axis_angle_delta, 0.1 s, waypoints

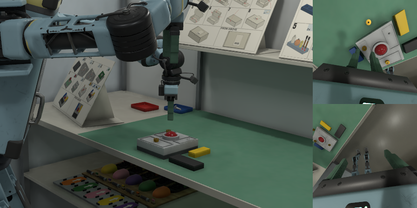R 445 -168 1172, 0 0 -100, 0 -100 0, 110. L 527 260 889, 1 1 -100, -18 -98 -1, 31. Base. Camera 214 -1504 1362, 14 96 -23, 99 -14 2

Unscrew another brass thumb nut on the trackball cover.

right position: 0.0 0.0 -0.1; rotation: -0.83 0.55 -0.04 0.1
left position: -0.6 0.1 -1.8; rotation: -0.03 0.04 -1.00 10.5
base: 0.0 0.0 0.0
